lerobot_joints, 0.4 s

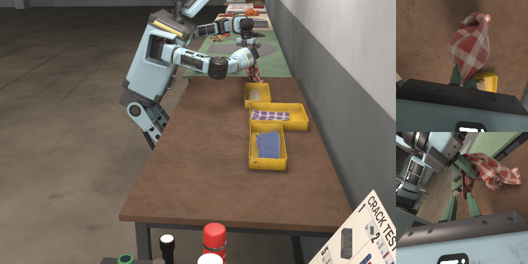R joints 101 25 -78 88 -40 49 -31, 484 83 194, -27 92 -28, 82 6 -57, 25. L joints 121 38 -83 100 96 -99 129, 504 175 175, 0 0 -100, 91 -41 0, 7. Torso joints 416. Base. Camera 517 -2447 701, -11 92 -37, 99 12 -1
{"right_j1.pos": 101.4, "right_j2.pos": 24.7, "right_j3.pos": -77.6, "right_j4.pos": 88.2, "right_j5.pos": -40.2, "right_j6.pos": 49.4, "right_j7.pos": -30.6, "right_grip.pos": 23, "left_j1.pos": 121.5, "left_j2.pos": 37.7, "left_j3.pos": -83.4, "left_j4.pos": 100.3, "left_j5.pos": 96.2, "left_j6.pos": -99.1, "left_j7.pos": 129.1, "left_grip.pos": 7, "t1.pos": 416.1, "forward.pos": 0.0, "left.pos": 0.0, "turn_left.pos": 0.0}

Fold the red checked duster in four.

{"right_j1.pos": 101.1, "right_j2.pos": 21.7, "right_j3.pos": -78.8, "right_j4.pos": 88.1, "right_j5.pos": -41.9, "right_j6.pos": 46.3, "right_j7.pos": -29.5, "right_grip.pos": 23, "left_j1.pos": 121.5, "left_j2.pos": 37.7, "left_j3.pos": -83.4, "left_j4.pos": 100.3, "left_j5.pos": 96.2, "left_j6.pos": -99.1, "left_j7.pos": 129.1, "left_grip.pos": 7, "t1.pos": 416.1, "forward.pos": 0.1, "left.pos": 0.0, "turn_left.pos": 0.0}
